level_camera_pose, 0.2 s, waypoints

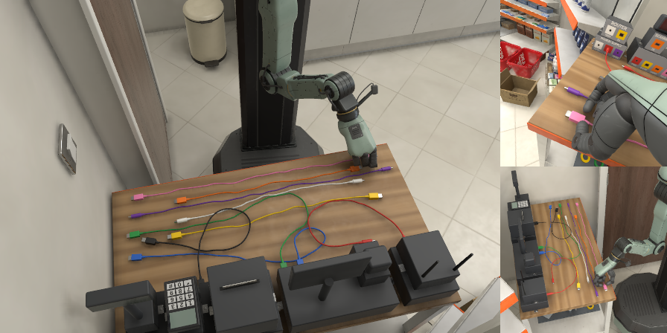R 355 1102 752, 30 95 6, 19 0 -98, 8, tips 22 37 129, 23 76 131, 8 52 89, -13 49 80. Base. Camera 1108, -1 84 55, 100 2 0
R589775438530595506519500402008t500500500i500500500m500500500r500500500 B500500500

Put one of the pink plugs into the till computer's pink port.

R589778438530595506519500402009
